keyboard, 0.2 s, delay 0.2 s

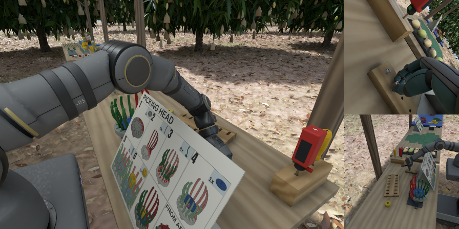R 151 439 464, -7 100 -6, 65 0 -76, 5, tips 13 31 105, 20 49 106, 6 47 106. Base. Camera 479, 0 46 89, 100 0 0

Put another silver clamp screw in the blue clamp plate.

> a3 r21 w4 x2
